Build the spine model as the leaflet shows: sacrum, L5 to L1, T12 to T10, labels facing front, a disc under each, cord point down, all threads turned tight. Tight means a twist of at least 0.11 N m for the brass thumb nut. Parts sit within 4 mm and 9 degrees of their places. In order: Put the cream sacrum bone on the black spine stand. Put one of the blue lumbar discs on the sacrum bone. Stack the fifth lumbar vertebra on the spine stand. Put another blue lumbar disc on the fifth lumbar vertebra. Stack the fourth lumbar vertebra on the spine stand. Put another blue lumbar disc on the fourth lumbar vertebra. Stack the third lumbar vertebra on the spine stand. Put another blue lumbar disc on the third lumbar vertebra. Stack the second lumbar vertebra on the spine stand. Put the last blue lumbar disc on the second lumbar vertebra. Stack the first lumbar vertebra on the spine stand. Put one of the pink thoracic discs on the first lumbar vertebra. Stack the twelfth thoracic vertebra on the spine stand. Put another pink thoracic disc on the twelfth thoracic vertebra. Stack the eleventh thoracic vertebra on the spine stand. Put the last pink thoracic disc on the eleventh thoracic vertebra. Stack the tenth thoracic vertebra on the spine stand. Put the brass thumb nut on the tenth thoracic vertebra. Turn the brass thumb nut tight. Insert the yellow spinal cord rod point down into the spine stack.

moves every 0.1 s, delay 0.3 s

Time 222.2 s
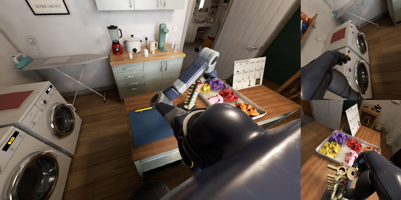C545 R586592394489594534595500530018t517524606i517570607m506545563r490542556l478542551e514593338 L359565263500600500564500423096t515512623i521394624m504394625r487393622l472396602e381563182 E460545

R501510499
R501509499
R500509499
R500509499
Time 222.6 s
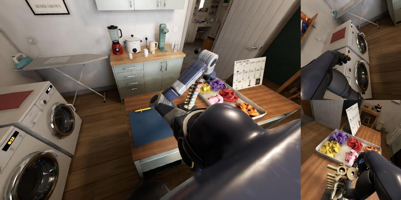C545 R586595394489594534595500530018t517524606i517570607m506545563r490542556l478542551e513594337 L359565263500600500564500423096t515512623i521394624m504394625r487393622l472396602e381563182 E460545

R501509499t500505498i501495498r500501500
R501506499t500502500i500498500
Rt500499500i500501500r500499500
Rt500498500i500502500r500499500
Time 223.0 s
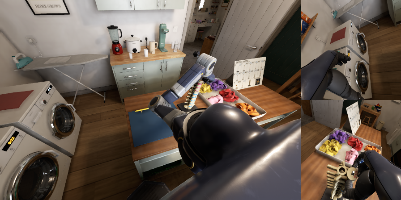C545 R586599394489594534595500530018t517524606i517570607m506545563r490542556l478542551e513597336 L359565263500600500564500423096t515512623i521394624m504394625r487393622l472396602e381563182 E460545

Rt500496501i500503500
Rt498495501i499504500
Rt499495500i499504500m500499505r500500503l501498502
Rm500498507r500499504l501497503
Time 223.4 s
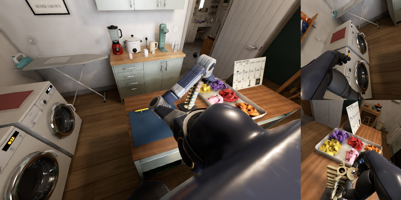C545 R586599394489594534595500530021t517523606i517572607m506545563r490542556l478542551e513597336 L359565263500600500564500423096t515512623i521394624m504394625r487393622l472396602e381563182 E460545

Rm500498508r500499508l500499504
Rm500500506r500499506l500499503
Rm500500502
Rm500501503r500500502l500500502
